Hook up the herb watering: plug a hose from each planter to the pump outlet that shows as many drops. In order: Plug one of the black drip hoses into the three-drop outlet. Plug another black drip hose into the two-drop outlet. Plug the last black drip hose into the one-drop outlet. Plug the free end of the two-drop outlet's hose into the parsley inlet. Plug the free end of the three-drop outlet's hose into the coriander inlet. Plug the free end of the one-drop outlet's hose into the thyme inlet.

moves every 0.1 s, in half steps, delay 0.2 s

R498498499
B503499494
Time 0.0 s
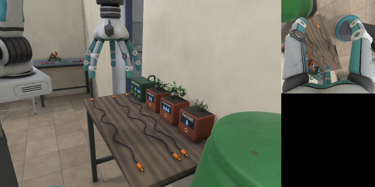C520 R480535393500600500433500574158t500410647i585472647m553573647r447573647l415472647e391443434

B510496480
R501500502 B519492462
B526489448
B529488441
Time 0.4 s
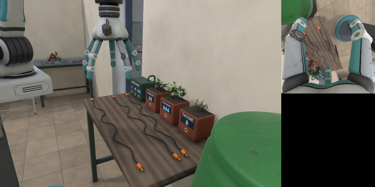C520 R481534387500600500437500578158t500410647i585472647m553573647r447573647l415472647e395443433

B527488443
B522490453
B515493469
B506497487
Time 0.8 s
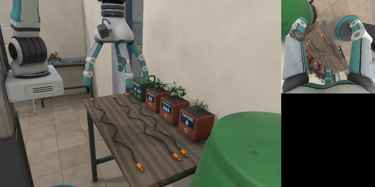C520 R485535372500600500451500587158t500410647i585472647m553573647r447573647l415472647e407443430

hold
hold
hold
hold
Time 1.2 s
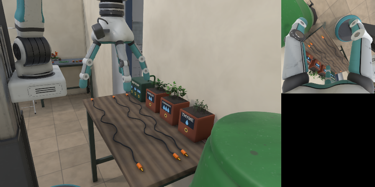C520 R484534369500600500453500588158t500410647i585472647m553573647r447573647l415472647e408443430

hold
hold
hold
Rt500501500i498501500m499499500r501499500l502501500
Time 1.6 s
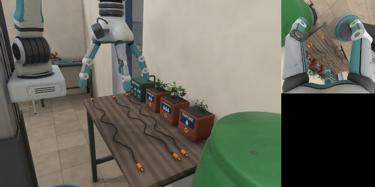C520 R485535369500600500453500588158t500410647i585472647m553573647r447573647l415472647e408443430

Rt500506501i493503502m495494502r505494502l507502502
Rt500529507i477508506m486480506r514481506l523508506
Rt500539507i477507505m486480505r514481505l523508505
Rt500540503i477507503m486480503r511484503l523508503
Rt500543494i477507501m486480501r507490500l523507501
Rt500544485i477508499m486480499r506492499l523507499
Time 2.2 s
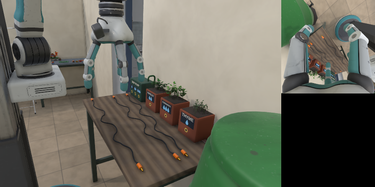C520 R485535369500600500453500588112t500443654i564479652m540554652r460555652l436480652e408443430

Rt500541476i477507497m487482498r505493498l523507497
Rt500534472i483506496m488484497r505493498l517506496
Rt500526477i488504495m489486497r504494497l512504495
Rt500520482i493502497m490487497r504494497l507502497
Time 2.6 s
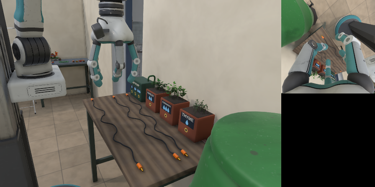C520 R485535369500600500453500588048t500498634i537488651m523532651r468545651l463488651e408443430

Rt500517479m491488497r504495497
Rt500510483
hold
hold
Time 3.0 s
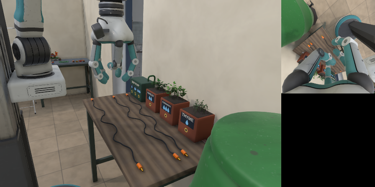C520 R485535369500600500453500588045t500525607i528491647m512516648r473538647l472491647e408443430

R498498502
hold
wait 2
Ri491503501m490486492r506492503l510503501
Rm488484488
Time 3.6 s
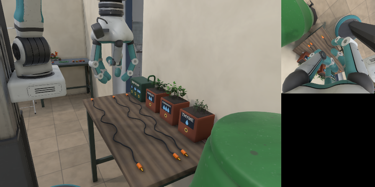C520 R485534369500600500453500588044t500528600i527491647m510513647r474537646l473491647e408443430

Ri490503500m488484487r512482493l510503500
Ri491503498m489485485r513482492l508503498
Rm491487483r512483491
Rm492489484r511484489
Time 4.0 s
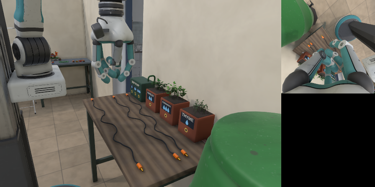C520 R485534369500600500453500588024t500528600i517494648m496495633r485520643l483494648e408443430

Rm495493487r511485488
Rt500500501m495494487r510486486
Rr509487485
Rm495494487r509488485
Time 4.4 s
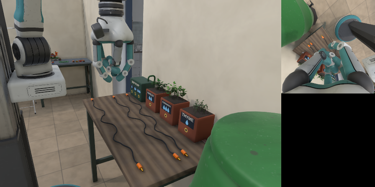C520 R485534369500600500453500588017t500528597i514495646m492489623r496505634l486496646e408443430

Rm495494486r510488485
Rm495495486r510489484
Rm494496486r510489484
R498502500m494496486r510490484
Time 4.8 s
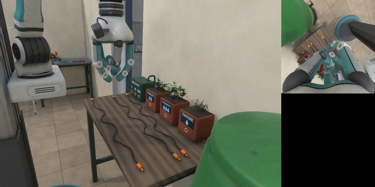C520 R485534369500600500453500588015t500529596i513496646m493486615r498499629l486496646e408443430

R498510500m494497486r510490484e500512500
R498518502m494497485r510490483e500522500
R498526502e500530502
R500532502m494497485e500536500
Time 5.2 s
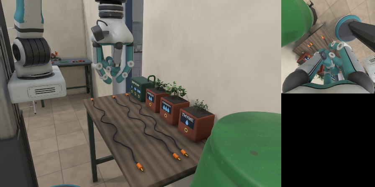C520 R484537369500600500453500588016t500530594i513496646m494486611r500496627l486496646e408446430

R500540500m494497484r510491483e500542500
R500546500e502544500
R498552500r510491483e502544498
R498550502m494496484e502542498
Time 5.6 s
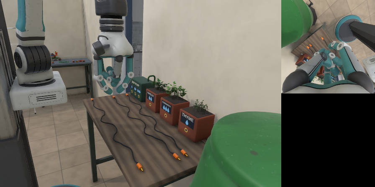C520 R485546369500600500453500588017t500530593i513496646m493486610r500495626l486496646e408454430

R498542502e500540500
R500536500m494497484r510491483e500540500
R500536500e500540500
R498540500e500540500
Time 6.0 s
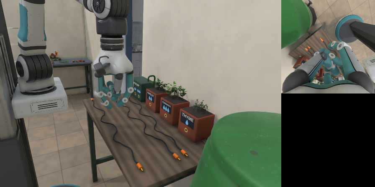C520 R484555369500600500453500588018t500530593i513496646m493486609r501495625l486496646e408461430

R498538502e500540500
R498536502e498540500
R500538502e500540500
R500540500e500540500
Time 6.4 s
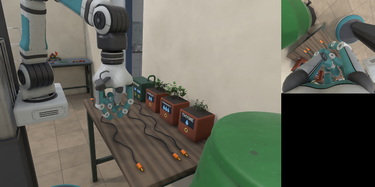C520 R484564369500600500453500588018t500531592i513496646m493487609r501494625l486496646e408472430

R500538500e500540500
R498538500r510491483e500540500
R498538502e500540500
R498540502e500540500
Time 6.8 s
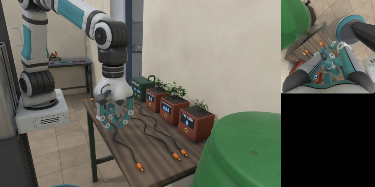C520 R484573369500600500453500588019t500531593i513496646m493487609r501494625l486496646e408481430

R500540500e500540500
R500538500e500540500
R498536500e500540500
R498538502e500540500
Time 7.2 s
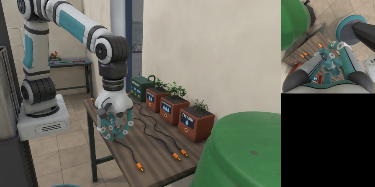C520 R484582369500600500453500588019t500531592i513496646m493487609r501494625l486496646e408489430

R500538502e500540500
R500538500e500540500
R498538500e500540500
R498538500e500540500
